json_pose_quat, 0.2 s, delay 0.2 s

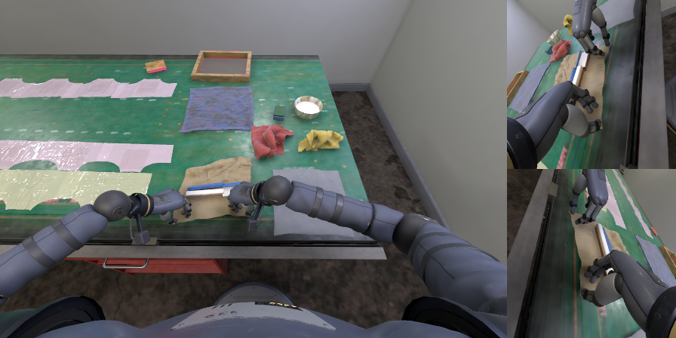R 405 41 866, 0 1 -100, 47 88 1, 19, tips 15 24 125, 24 61 126, 7 56 126, -10 40 66, -22 39 60. L 381 236 866, 0 0 -100, -62 78 0, 20, tips 15 -25 124, 24 -62 126, 6 -58 125, -10 -40 66, -22 -39 60. Base. Head 0 55. Camera 122 0 1504, 57 0 -82, 0 -100 0
{"right": {"position": [0.405, 0.041, 0.866], "rotation": [0.001, -0.243, -0.970, -0.003], "gripper": 0.019, "thumb": [0.015, 0.024, 0.125], "index": [0.024, 0.061, 0.126], "middle": [0.007, 0.056, 0.126], "ring": [-0.010, 0.040, 0.066], "little": [-0.022, 0.039, 0.060]}, "left": {"position": [0.381, 0.236, 0.866], "rotation": [0.000, -0.331, 0.944, -0.002], "gripper": 0.020, "thumb": [0.015, -0.025, 0.124], "index": [0.024, -0.062, 0.126], "middle": [0.006, -0.058, 0.125], "ring": [-0.010, -0.040, 0.066], "little": [-0.022, -0.039, 0.060]}, "base": [0.000, 0.000, 0.000], "head": [0.001, 0.960]}

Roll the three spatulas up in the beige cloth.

{"right": {"position": [0.406, 0.042, 0.862], "rotation": [0.001, -0.243, -0.970, 0.000], "gripper": 0.013, "thumb": [0.015, 0.027, 0.125], "index": [0.023, 0.060, 0.125], "middle": [0.007, 0.049, 0.126], "ring": [-0.010, 0.041, 0.065], "little": [-0.021, 0.039, 0.060]}, "left": {"position": [0.382, 0.235, 0.863], "rotation": [-0.001, -0.331, 0.944, 0.000], "gripper": 0.013, "index": [0.023, -0.057, 0.125], "middle": [0.006, -0.050, 0.126], "ring": [-0.010, -0.041, 0.066], "little": [-0.021, -0.039, 0.060]}}
